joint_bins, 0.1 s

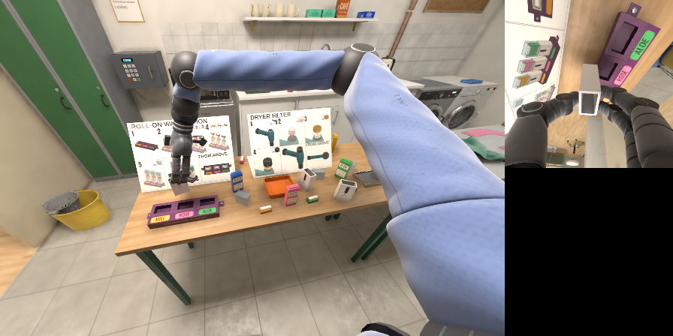R joints 105 16 -91 105 -68 20 -13, 644 193 148, -10 34 -94, -95 -31 -1, 27, tips 0 -25 176, 15 24 178, -15 24 178. Torso joints 553. Base. Head -8 39. Camera 141 -16 560, 77 -11 -63, -15 -99 0

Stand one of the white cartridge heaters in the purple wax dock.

127 123 131 132 128 119 148 19 128 128 128 128 128 128 128 128 128 128 128 128 128 128 128
